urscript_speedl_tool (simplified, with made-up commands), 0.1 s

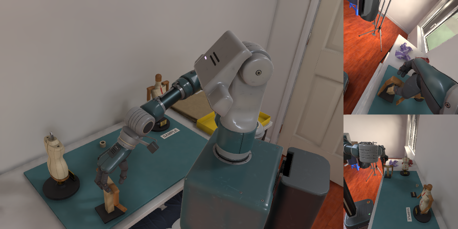R -145 703 681, -1 100 0, -79 -1 -61, 34, tips 15 22 124, 24 71 125, 6 71 125, -10 40 66, -21 39 60. Base. Camera 891, 3 54 84, 100 -5 0

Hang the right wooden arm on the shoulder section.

speedl(in_tool([0.002, 0.001, 0.023, 0.00, 0.00, 0.00]), a=5)
rq_move(185)
set_thumb([0.000, 0.014, 0.000])
set_index([0.000, -0.020, 0.000])
set_middle([0.000, -0.019, 0.000])
set_ring([0.000, 0.000, 0.000])
set_little([0.000, 0.000, 0.000])
set_base([0.000, 0.000, 0.00])
